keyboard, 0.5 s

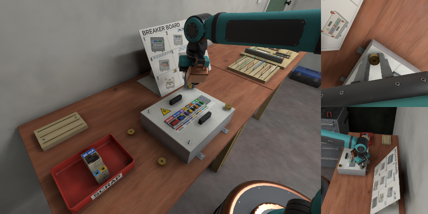R 137 374 581, 0 100 0, 100 0 2, 24. Base. Camera 460, 2 66 75, 100 -3 0

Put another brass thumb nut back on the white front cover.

> s1 e60 x23
